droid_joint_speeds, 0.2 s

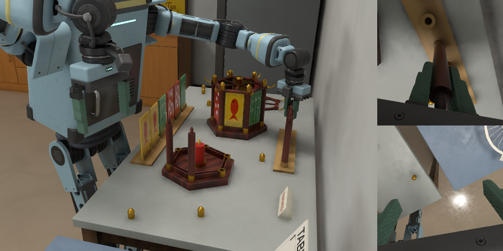R joints -17 128 27 105 121 -77 29, 412 -381 372, 0 0 -100, 0 -100 0, 110. L joints 83 45 -79 64 80 -84 90, 557 401 136, 0 0 -100, 95 -30 0, 21. Torso joints 509. Base. Camera 956 -905 690, -49 76 -42, 84 54 0

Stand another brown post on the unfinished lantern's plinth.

[0.01, -0.01, 0.00, 0.01, 0.00, 0.00, 0.00, 0.00, 0.27, 0.13, 0.13, 0.27, 0.05, -0.41, 0.11, 1.00, 0.001, 0.000, 0.000, 0.00]
